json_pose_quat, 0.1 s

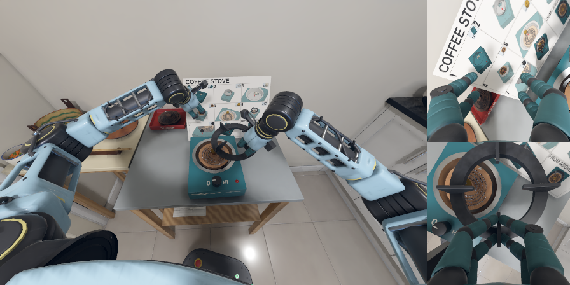R 480 -20 163, 28 20 -94, 75 -66 8, 0, tips 19 -7 131, 19 7 130, -19 8 130, -19 -7 130. L 619 224 216, 71 0 -70, -53 -65 -54, 69, tips 18 43 131, 19 -43 131, -19 -43 131, -19 43 131. Base. Head 14 48. Camera 131 20 559, 65 16 -75, 24 -97 0
{"right": {"position": [0.480, -0.020, 0.163], "rotation": [0.031, -0.895, -0.411, -0.170], "gripper": 0.000, "thumb": [0.019, -0.007, 0.131], "index": [0.019, 0.007, 0.130], "middle": [-0.019, 0.008, 0.130], "ring": [-0.019, -0.007, 0.130]}, "left": {"position": [0.619, 0.224, 0.216], "rotation": [0.163, -0.838, 0.385, -0.352], "gripper": 0.069, "thumb": [0.018, 0.043, 0.131], "index": [0.019, -0.043, 0.131], "middle": [-0.019, -0.043, 0.131], "ring": [-0.019, 0.043, 0.131]}, "base": [0.000, 0.000, 0.000], "head": [0.245, 0.837]}

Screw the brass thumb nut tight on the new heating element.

{"right": {"position": [0.465, 0.028, 0.164], "rotation": [0.072, -0.860, -0.483, -0.144], "thumb": [0.019, 0.024, 0.109], "index": [0.018, -0.035, 0.092], "middle": [-0.019, -0.035, 0.089], "ring": [-0.019, 0.036, 0.087]}, "left": {"position": [0.637, 0.241, 0.225], "rotation": [0.066, -0.890, 0.117, -0.435], "index": [0.019, -0.042, 0.131], "middle": [-0.019, -0.042, 0.131]}}
